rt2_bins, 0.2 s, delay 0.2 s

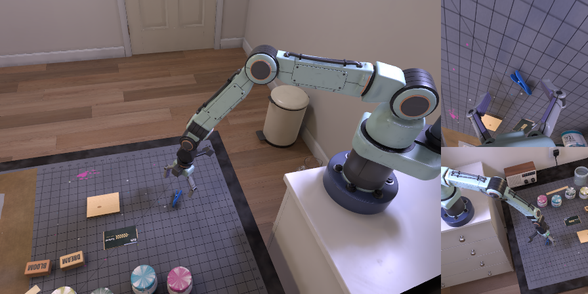R 149 -448 51, 8 -17 -98, 13 98 -16, 84. Camera 630 -103 821, -64 -29 -71, -48 88 7

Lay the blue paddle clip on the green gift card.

0 132 130 123 118 98 80 21
